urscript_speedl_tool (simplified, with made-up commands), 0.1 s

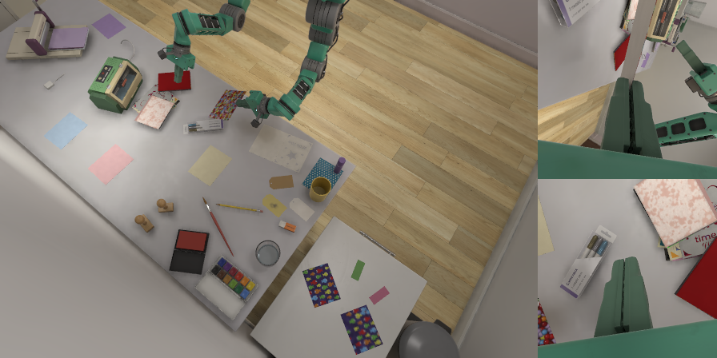R -383 1042 857, -30 87 -40, -79 0 61, 0. L -136 1059 770, -83 41 38, -37 -91 17, 1. Base. Camera 2072, 0 93 38, 100 0 0

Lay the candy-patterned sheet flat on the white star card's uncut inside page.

right: speedl(in_tool([0.000, 0.000, 0.000, 0.00, 0.00, 0.00]), a=5)
right: rq_move(255)
left: speedl(in_tool([0.000, 0.000, 0.000, 0.00, 0.00, 0.00]), a=5)
left: rq_move(255)
set_base([-0.069, 0.271, 0.00])
